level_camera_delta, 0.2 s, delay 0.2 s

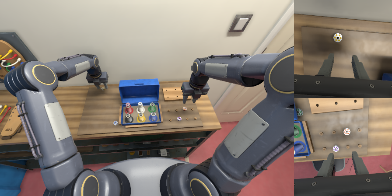R 219 551 390, 0 100 0, 100 0 7, 40. L -288 635 558, -1 99 11, 100 0 7, 40. Base. Head -4 53. Camera 715, 0 80 59, 100 0 0

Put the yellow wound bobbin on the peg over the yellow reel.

R500500500 L479508539503500500500 B500500500 E501500
